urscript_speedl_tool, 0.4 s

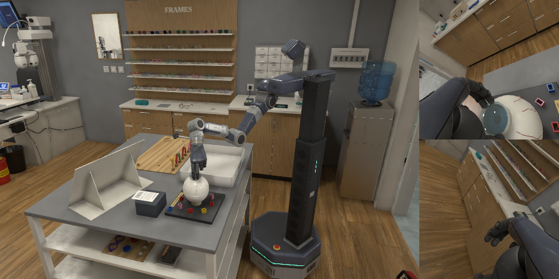R 493 557 2192, -8 99 13, -52 -15 84, 54, tips 15 12 125, 24 81 125, 6 81 126, -10 41 66, -21 39 60. L -79 661 1187, 1 100 0, -9 0 100, 51, tips 15 -12 124, 24 -78 125, 6 -78 125, -10 -43 56, -22 -42 51. Base. Camera 1688, -1 38 93, 100 2 0

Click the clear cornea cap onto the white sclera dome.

speedl(in_tool([-0.001, 0.000, 0.000, 0.00, 0.00, 0.00]), a=5) # right
rq_move(111) # right
set_thumb([0.000, 0.000, 0.000]) # right
set_index([0.000, 0.000, 0.000]) # right
set_middle([0.000, 0.000, 0.000]) # right
set_ring([0.000, 0.000, 0.000]) # right
set_little([0.000, 0.000, 0.000]) # right
speedl(in_tool([-0.002, 0.001, 0.021, 0.00, 0.00, 0.00]), a=5) # left
rq_move(159) # left
set_thumb([0.000, 0.000, 0.000]) # left
set_index([0.000, 0.000, 0.000]) # left
set_middle([0.000, 0.000, 0.000]) # left
set_ring([0.000, 0.000, 0.000]) # left
set_little([0.000, 0.000, 0.000]) # left
set_base([0.000, 0.000, 0.000])
